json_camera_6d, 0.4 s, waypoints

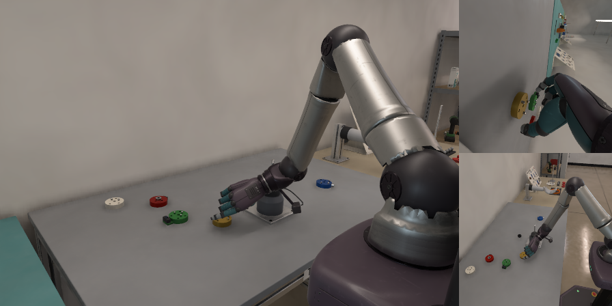R -15 171 989, -65 44 63, -60 22 -77, 51, tips 15 1 124, 15 92 125, 6 43 74, -10 40 66, -21 39 59. Base. Camera 500, 3 -95 -30
{"arm": {"position": [-0.015, 0.171, 0.989], "rotation": [0.477, 0.871, -0.116, -0.595, 0.223, -0.772], "gripper": 0.051, "thumb": [0.015, 0.001, 0.124], "index": [0.015, 0.092, 0.125], "middle": [0.006, 0.043, 0.074], "ring": [-0.010, 0.040, 0.066], "little": [-0.021, 0.039, 0.059]}, "base": [0.000, 0.000, 0.000]}

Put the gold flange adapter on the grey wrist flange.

{"arm": {"position": [-0.019, 0.196, 1.001], "rotation": [0.482, 0.868, -0.122, -0.595, 0.222, -0.772], "gripper": 0.051, "thumb": [0.015, 0.001, 0.124], "index": [0.015, 0.093, 0.125], "middle": [0.006, 0.043, 0.075], "ring": [-0.010, 0.040, 0.066], "little": [-0.021, 0.039, 0.060]}, "base": [0.000, 0.000, 0.000]}
